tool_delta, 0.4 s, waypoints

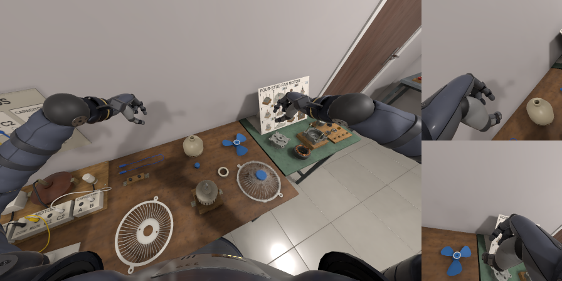R 249 341 413, -26 92 30, 1 -31 95, 14, tips 15 26 125, 15 68 126, 7 43 74, -10 40 66, -21 40 59. L -252 342 403, 23 93 28, -2 29 -96, 14, tips 15 -26 124, 15 -67 126, 6 -43 74, -10 -41 66, -21 -39 59. Base. Head 0 50. Camera 712, 0 77 64, 100 0 0

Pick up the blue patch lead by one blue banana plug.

R500499499500500500501t500500500i500500500m500500500r500500500l500500499 L500500500500500500499t500500501i500500500m501500499r500500500l501500499 B500500648 E500500
